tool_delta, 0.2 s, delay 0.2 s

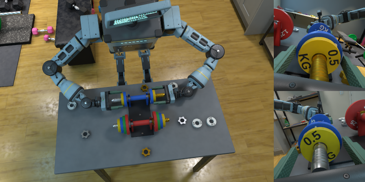R -134 1265 651, 99 1 11, 11 1 -99, 94. L 78 1266 674, -99 1 -11, -11 1 99, 94. Base. Camera 2151, -2 87 49, 100 2 0

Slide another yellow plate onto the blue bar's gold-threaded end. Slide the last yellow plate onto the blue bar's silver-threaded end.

R527485462493473507485 L499500498 B500500500
